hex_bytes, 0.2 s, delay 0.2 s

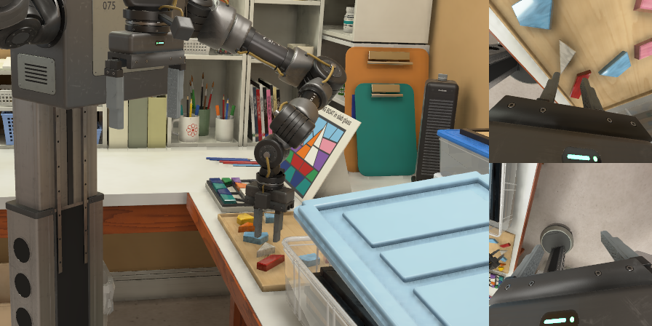R -134 206 1038, 0 100 0, -59 0 -81, 110. L 84 605 1638, 0 100 0, 86 0 -51, 40. Base. Camera 673, 1 25 97, 100 -5 0

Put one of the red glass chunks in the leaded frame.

8008008008008008000007C88358357F37FE814A25800800800
